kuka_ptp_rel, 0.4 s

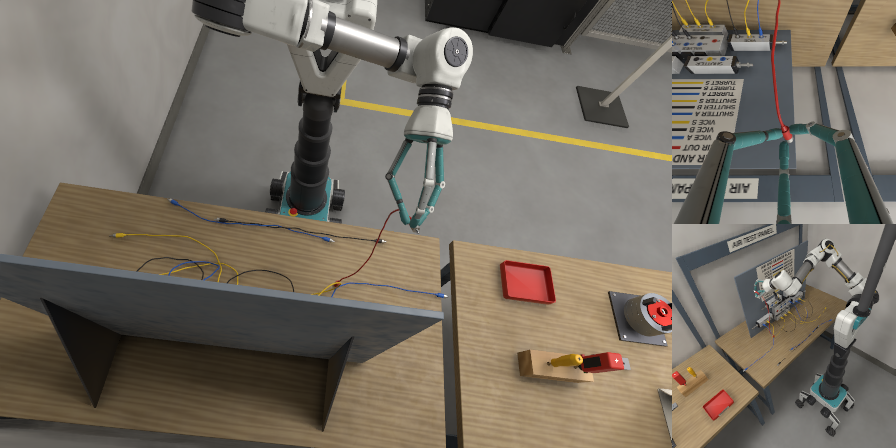R joints 126 -2 -98 105 70 -88 48, 577 212 1368, 81 0 -58, 29 87 41, 14, tips 0 -8 199, 15 6 199, -13 8 199. Torso joints 457. Base. Camera 911 23 1964, -45 7 -89, -10 99 13

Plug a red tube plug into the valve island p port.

PTP_REL {A1 0.49, A2 6.72, A3 -1.42, A4 5.06, A5 0.24, A6 -1.85, A7 2.01}
GRIP(0.0)
